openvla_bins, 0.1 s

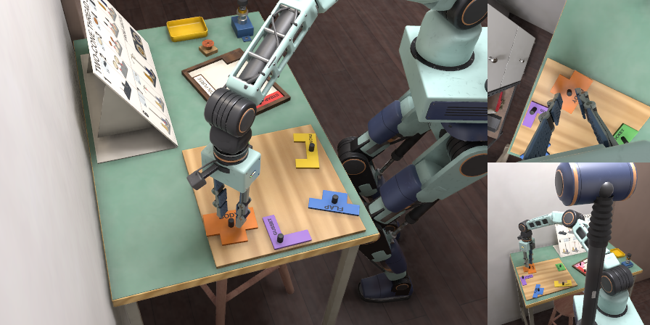R -25 102 1127, -1 66 75, -84 -41 36, 34. Base. Camera 980, 1 -66 -75

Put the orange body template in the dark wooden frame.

128 131 131 128 128 128 62 128 128 128
